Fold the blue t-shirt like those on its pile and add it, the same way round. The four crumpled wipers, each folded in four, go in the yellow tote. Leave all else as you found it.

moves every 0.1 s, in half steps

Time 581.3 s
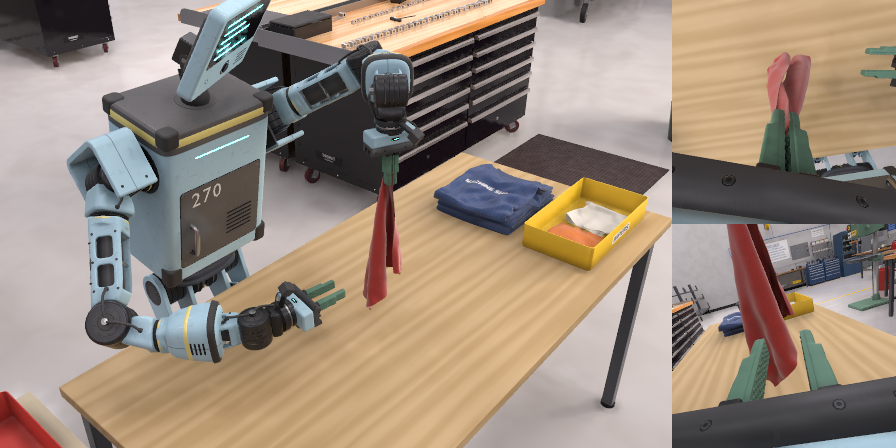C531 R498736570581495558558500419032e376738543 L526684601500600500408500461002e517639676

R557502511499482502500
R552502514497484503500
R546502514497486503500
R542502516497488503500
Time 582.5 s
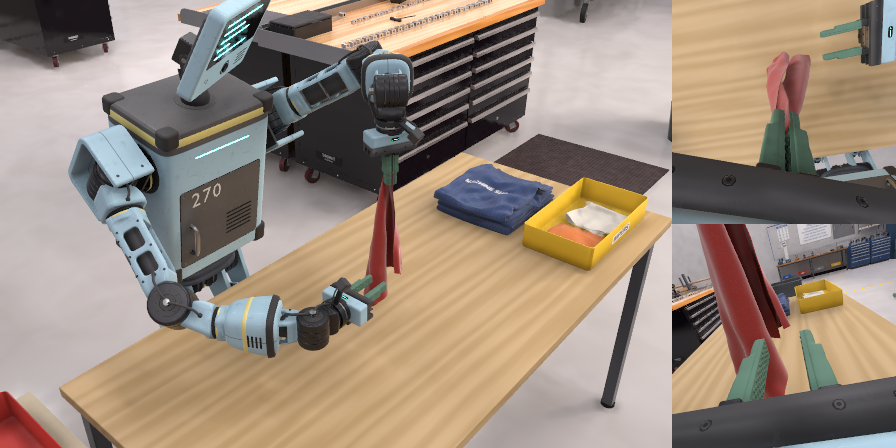C531 R519737577567500575575500433032e406731550 L526684601500600500408500461002e517640676

hold
hold
R506500508
R514500515
R521500524
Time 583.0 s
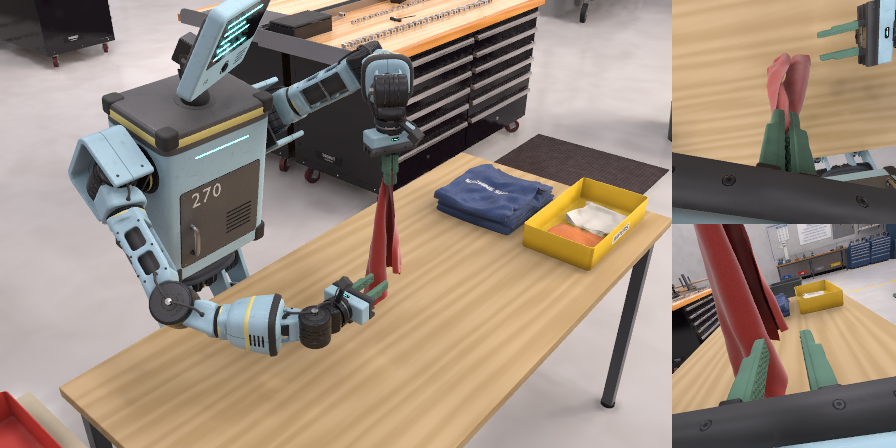C531 R520737579567500575575500433032e408731551 L526684601500600500408500461002e517640676

R527498529
R529498534500498500500
R529500534
R528500532
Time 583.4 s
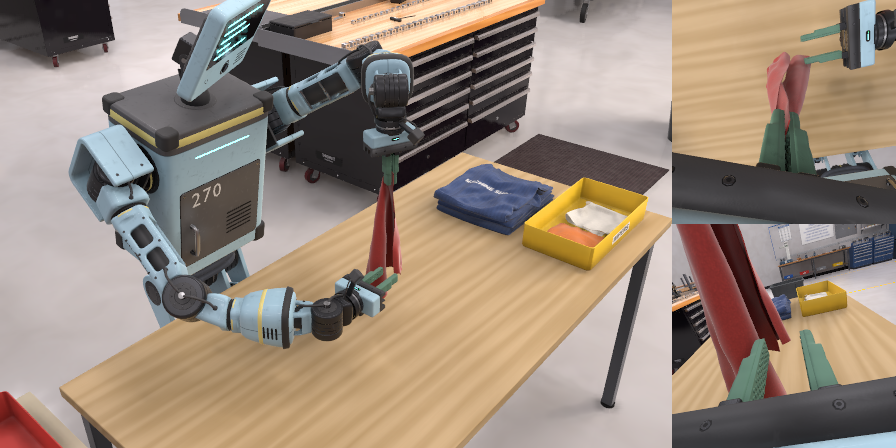C531 R526737586566499575575500434032e414730555 L526684601500600500408500461002e517639676

R529498534
R530498532
R529500531
R523500525
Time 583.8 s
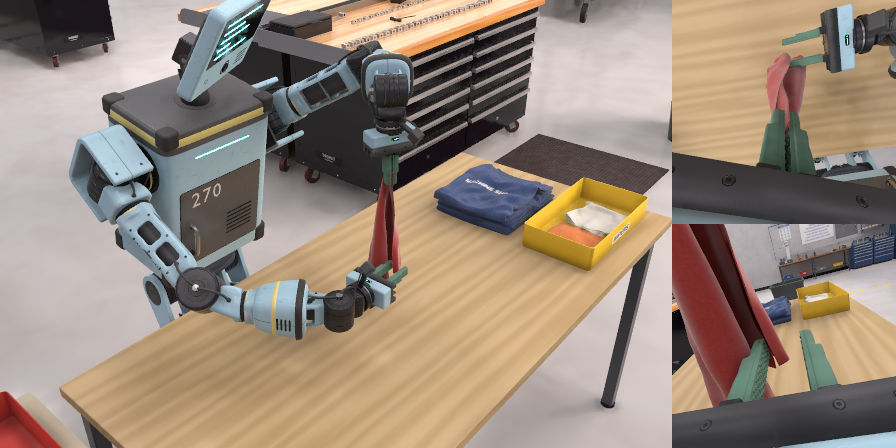C531 R533736592566500575575500434032e420728560 L526684601500600500408500461002e517640676

R517500520
R509500511
hold
hold
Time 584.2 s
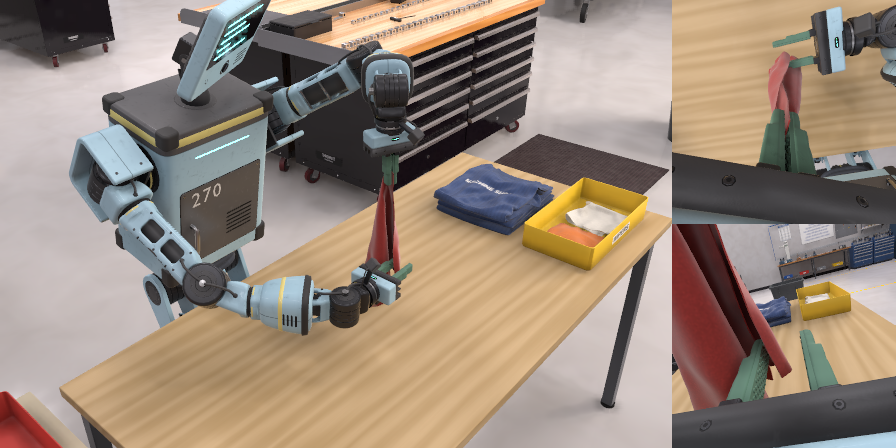C531 R535736595566500575575500434032e423727563 L526684601500600500408500461002e517640676

hold
hold
R500500500500500500468
hold
